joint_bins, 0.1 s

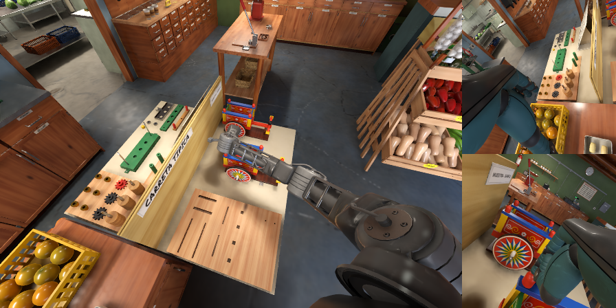R joints 27 31 -23 67 -19 -69 89, 633 -523 1080, 21 -26 -94, 36 -88 32, 0, tips 21 44 80, 18 47 124, 6 44 75, -10 40 66. L joints 35 79 7 114 99 -95 2, 420 401 1542, 0 0 -100, -88 47 0, 96, tips 15 12 123, 21 -106 124, 4 -106 125, -13 -107 122. Torso joints 733. Base. Head -48 55. Camera 209 -54 1807, 39 -43 -81, -74 -67 0

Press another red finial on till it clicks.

128 127 128 126 127 129 129 0 128 128 128 128 128 128 128 128 128 128 128 128 128 128 128 128 128 128 128 255 128 128 128 128 128 128 128 128 128 128 128 128 128 128 128 128 128 128
